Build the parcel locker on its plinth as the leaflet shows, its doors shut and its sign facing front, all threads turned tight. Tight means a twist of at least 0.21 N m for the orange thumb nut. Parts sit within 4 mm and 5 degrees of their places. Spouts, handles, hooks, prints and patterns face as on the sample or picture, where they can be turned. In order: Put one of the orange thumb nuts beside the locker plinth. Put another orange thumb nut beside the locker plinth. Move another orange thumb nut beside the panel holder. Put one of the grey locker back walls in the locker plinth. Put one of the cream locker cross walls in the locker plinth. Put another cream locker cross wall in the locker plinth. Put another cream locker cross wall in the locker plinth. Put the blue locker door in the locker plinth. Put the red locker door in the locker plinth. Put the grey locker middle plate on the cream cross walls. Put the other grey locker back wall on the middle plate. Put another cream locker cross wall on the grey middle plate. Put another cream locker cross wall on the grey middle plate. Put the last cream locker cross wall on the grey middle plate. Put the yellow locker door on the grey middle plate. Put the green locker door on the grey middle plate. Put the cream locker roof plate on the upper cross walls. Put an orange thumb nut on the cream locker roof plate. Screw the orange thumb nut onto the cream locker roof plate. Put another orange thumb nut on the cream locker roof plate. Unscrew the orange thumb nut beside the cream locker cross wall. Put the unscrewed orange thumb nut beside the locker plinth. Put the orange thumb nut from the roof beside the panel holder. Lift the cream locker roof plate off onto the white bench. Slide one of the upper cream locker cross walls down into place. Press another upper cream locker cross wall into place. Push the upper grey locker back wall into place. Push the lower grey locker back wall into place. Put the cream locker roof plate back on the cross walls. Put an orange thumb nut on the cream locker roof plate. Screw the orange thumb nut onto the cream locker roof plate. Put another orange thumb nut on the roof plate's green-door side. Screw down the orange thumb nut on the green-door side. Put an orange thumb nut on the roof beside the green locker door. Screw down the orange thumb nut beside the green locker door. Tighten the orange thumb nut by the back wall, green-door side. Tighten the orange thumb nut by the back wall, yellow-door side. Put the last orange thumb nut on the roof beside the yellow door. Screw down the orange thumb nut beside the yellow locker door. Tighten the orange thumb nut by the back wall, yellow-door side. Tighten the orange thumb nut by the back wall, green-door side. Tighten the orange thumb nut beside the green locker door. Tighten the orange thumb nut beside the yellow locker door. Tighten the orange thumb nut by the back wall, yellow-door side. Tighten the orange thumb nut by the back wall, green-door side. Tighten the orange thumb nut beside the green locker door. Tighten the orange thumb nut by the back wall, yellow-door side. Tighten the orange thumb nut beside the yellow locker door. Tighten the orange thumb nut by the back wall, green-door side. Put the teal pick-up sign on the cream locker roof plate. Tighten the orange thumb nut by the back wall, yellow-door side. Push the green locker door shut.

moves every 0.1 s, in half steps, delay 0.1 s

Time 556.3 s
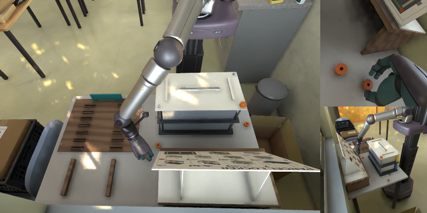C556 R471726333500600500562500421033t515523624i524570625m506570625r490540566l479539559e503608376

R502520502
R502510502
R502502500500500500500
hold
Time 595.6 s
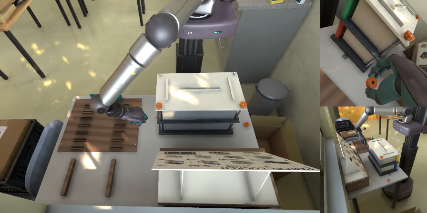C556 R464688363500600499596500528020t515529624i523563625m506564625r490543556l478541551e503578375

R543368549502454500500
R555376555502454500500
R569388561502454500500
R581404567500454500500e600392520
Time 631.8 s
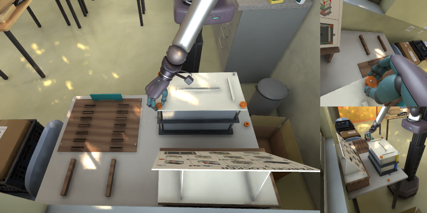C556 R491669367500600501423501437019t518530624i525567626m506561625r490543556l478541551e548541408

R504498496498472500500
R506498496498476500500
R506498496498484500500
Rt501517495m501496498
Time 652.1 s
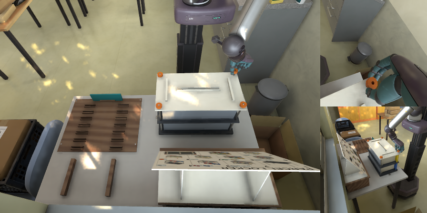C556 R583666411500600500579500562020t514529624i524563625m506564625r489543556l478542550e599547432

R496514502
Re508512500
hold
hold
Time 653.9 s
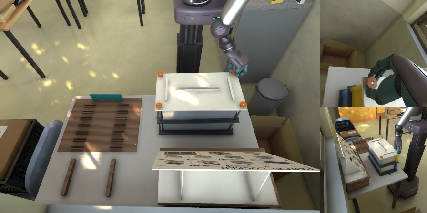C556 R583668411500600500572500431020t515528624i523563625m506563625r489543556l478542550e599539439

R494498500498640502500
R494498500498640502500
R494498502498640502500t500518494i499492497m500493497e569514673
R494500504498636500500
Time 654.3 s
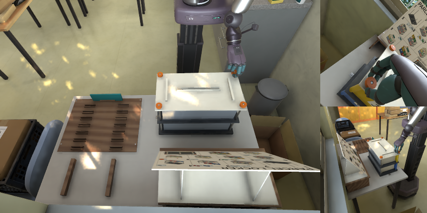C556 R582668411499600500499500400019t516528624i524563625m506561624r489543556l478542550e608536461

R500500504500628498500e586606720
R504500504500624496500t499519494m500496499e574636697
R504498500498626498500e557646645
R502496498498632502500
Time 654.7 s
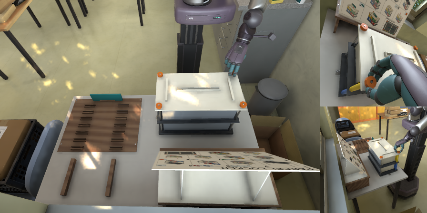C556 R583668411502600501432502427019t514529624i524564625m506562624r489543556l478542550e620554492

R500496498498636504500
R500496498500638504500
R498498496500640502500
R496498496502640500500t502517495i498491497m500493497e514538382
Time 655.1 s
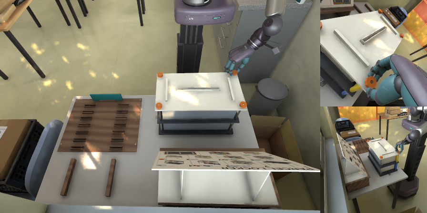C556 R583668412500600499400500498019t513529624i524564625m506562625r489543556l478542550e625569489

R496496498502640500500
R496496498502638500500
R496496498500638500500e483504368
R494496498500626500500
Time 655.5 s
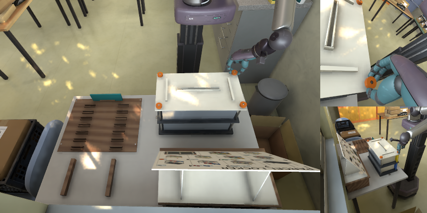C556 R583668411500600500430500571019t513529624i524564625m506562624r489543556l478542550e625572468

R494496498500586500500
Rt504518495m500494498
hold
hold
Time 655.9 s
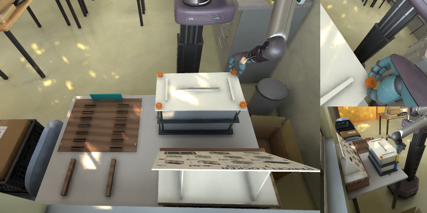C556 R584668411500600500461500592019t512529624i524564625m506562624r489543556l478542550e623572458

R494496500500500500500
hold
R498498502500500500500
hold
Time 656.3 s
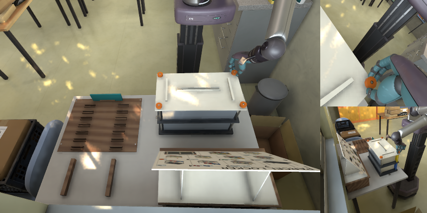C556 R584668411500600500462500592019t513529624i524564625m506562624r489543556l478542550e623572458

Rt505518495
hold
hold
R498498502
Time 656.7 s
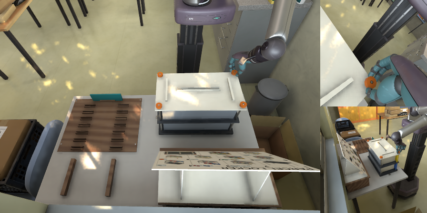C556 R584668411500600500462500592019t514529624i524564625m506562624r489543556l478542550e623572458

hold
hold
hold
R494498502t502511497i499494499m500497499
R492496500500496500500t500502500i500499500m500499500
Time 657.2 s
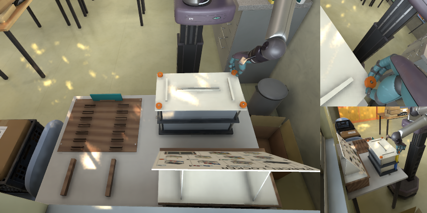C556 R584668411500600500461500592019t515529624i524564625m506562624r489543556l478542550e623571458

R492496500500494500500t500498500i500502500m500502500
R492496500500484500500t500497500i500504500m500504500
R494498502498448500500t501496500i500505500m500505500
R496498502498406500500i500502500m500503500e518504582
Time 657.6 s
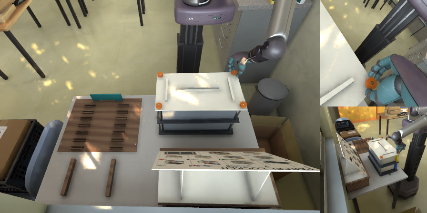C556 R583668411500600500452500588027t514525624i524568625m506566625r489543556l478542550e623571459

R500500504500374500500
R500498504500362500500i500500499m500502500r500498502l501499502e516500630
R500498502500358500500i500501500r500499504l500499503
R498498502500358500500m500502501r500498507l501498506
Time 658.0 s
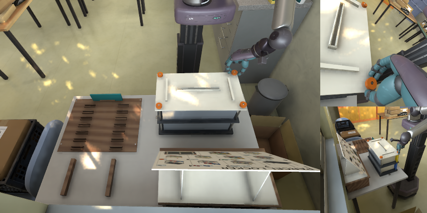C556 R583668411500600500409500541030t515523625i524568625m506568625r490542557l478541551e626571473

R498498502500356502500l500499503
R498498502498358502500i500501500m500501500r500500504
R498498502498360500500r500500502l500500502
R498498502498366500500r500500502
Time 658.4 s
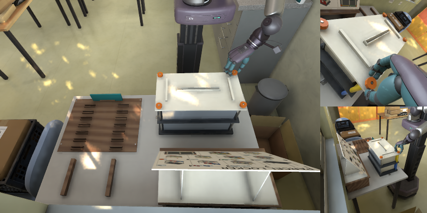C556 R583668411500600501412501452032t515523625i524570625m506570625r490541563l478540556e623562494

R496500500500370500500
R496500500498370502500r500500502l501500502
R496498498498368500500e431390319
R502496498498362498500r500499501
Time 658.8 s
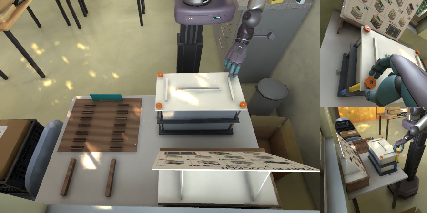C556 R582668411498600501470500405032t515523625i524570625m506570625r490541566l478540558e614542476

R506496502500360496500l500499501
R506498506500358496500e439496339
R504498508502358496500e445514361
R500500508502358496500l501500500e452524379
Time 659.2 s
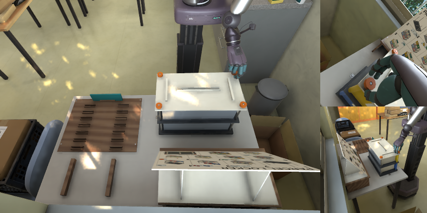C556 R583668410498600499549500413033t515523625i524570625m506570625r490540566l478539559e604538449

R498500508504358496500e458528399
R494500506504358498500e469530421
R492498504502358498500
R492498502502358500500e497536462
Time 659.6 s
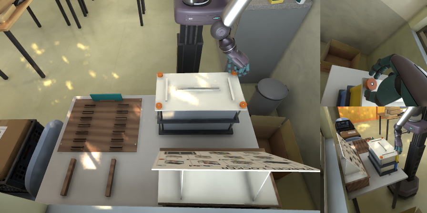C556 R584668411499600499594500467033t515523625i524570625m506570625r490540566l479539559e599541437

R492498502502358500500e510540478
R494500502502358500500e522542492
R494500502502358500500
R494500502500358500500
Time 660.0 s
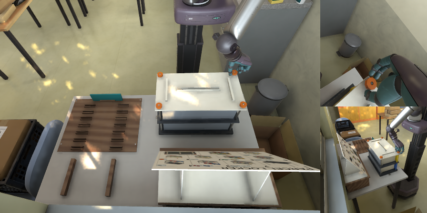C556 R583668411500600500588500547033t515523625i524570625m506570625r490540566l479539559e600547432

R496498502500358500500e541534531
R496498502500358502500
R498498500500360502500
R498498500500360502500
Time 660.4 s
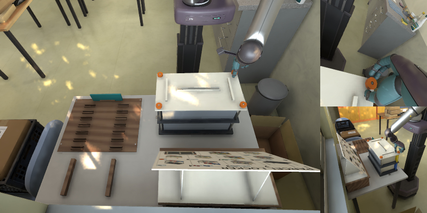C556 R583668411500600499515500599033t515523625i524570625m506570625r490540566l479539559e608553439

R498500500500360500500
R498500502500360502500
R498498502500388502500
R498498502500432502500
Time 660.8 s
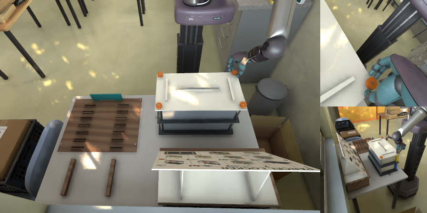C556 R583668411500600500446500584033t515523625i524570625m506570625r490540566l479539559e614554448

hold
R496500502500492500500
R498500502
hold
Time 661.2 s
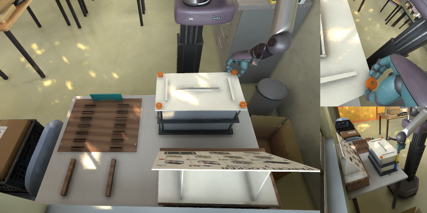C556 R583668411500600500430500572033t515523625i524570625m506570625r490540566l479539559e616554454

Rt500506499i500496500m500496500
R498498502500504500500
R498498502500506500500t500505500m500496500
R498498502500510500500t500499500i500496500m500496500
R498500502500522500500m500496500
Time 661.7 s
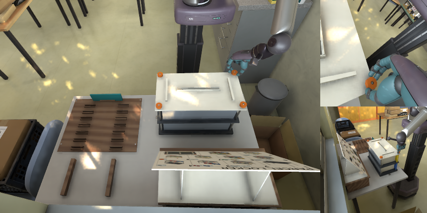C556 R583668411500600500432500573025t515527624i524567625m506566625r490540566l479539559e616554454

R496500502498560500500i500496500m500501500e489508462
R498500502498600500500t501504499i499500500m500499499
R498500502500628500500t501511498i499497499m500496498r500500498l500500499
R498498502500638498500t502518496i499494498m500492497r500500497l500500497
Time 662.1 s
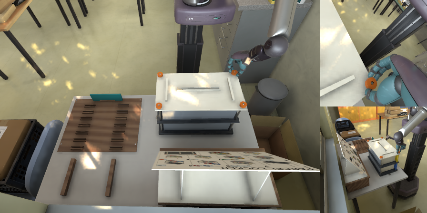C556 R583668411500600499463501593024t514526624i524564625m506565625r490540566l479539559e613555445

R496498502500642498500t503518495i499492497m500492497l501500497
R496498504500642498500t503518495i499491497m499491497r500500497e453482441
R496498504500642498500r500500497l501501498
R498498504500642498500i499492498l501501498
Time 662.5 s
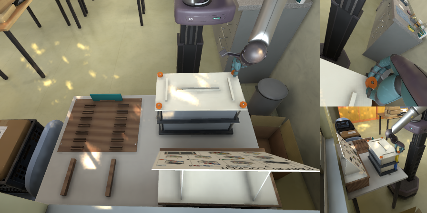C556 R583668411500600499542501591020t514528624i524564625m506564625r490540562l479539556e605552435

R498498502500642498500r500500497l500500498e462468477
R498498502500642498500l500500498
R498498504500642498500r500501497l500500498e478466502
R498498504500642500500
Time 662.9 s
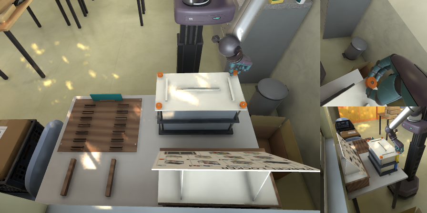C556 R583668411500600500595500530020t514528624i524563625m506563625r490540559l479540553e599546432

R498498504500642500500t503518495r500501498l500501498e497464530
R498498504500642500500
R498498504500642500500e525470566
R498498502500642500500m500494498r500501499l500501499
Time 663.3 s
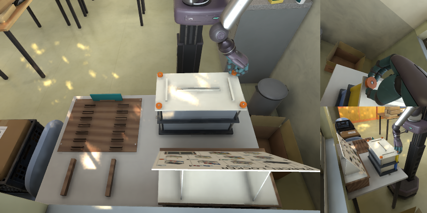C556 R583668411500600500587500450020t514528624i524563625m506562624r490541557l478541551e599540438

R498498502498640500500e548476613
R496498502498640500500
R496498502498642502500r500502499e559496659
R496500502498642502500
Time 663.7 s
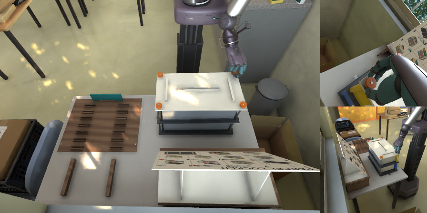C556 R583668411500600500524500403020t515528624i524563625m506562624r490542556l478542551e607537457

R498500504500638500500
R502502506500630498500e576614710
R506500504500630496500e563634669
R504498502498634500500t500520494m500497499
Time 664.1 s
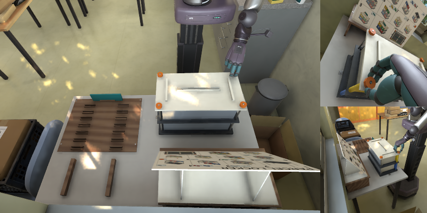C556 R582668411500600501447501415019t516528624i524563625m506561624r490543556l478542551e619550488

R502498500500638502500
R502500498500640504500
R500500498502640502500
R498500498502642502500t503518495m500494498
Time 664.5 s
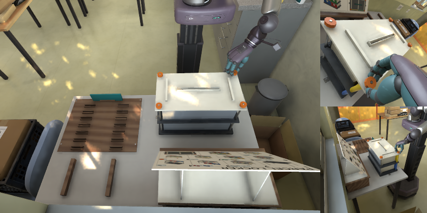C556 R583668411501600500402501479020t513528624i524563625m506562625r490543556l478542551e625567490

R498500498502642500500
R496500498502642500500
R496500498502642500500e487512366
R496500500502638500500e482520380
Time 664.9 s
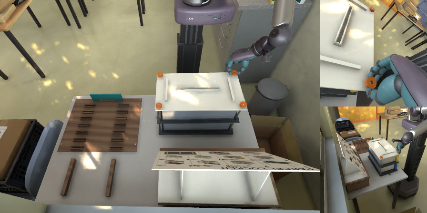C556 R583668411501600499418501557020t513528624i524563625m506562625r490543556l478542551e625570469

R496498500502604500500
R496498500502560500500t505518495
hold
hold
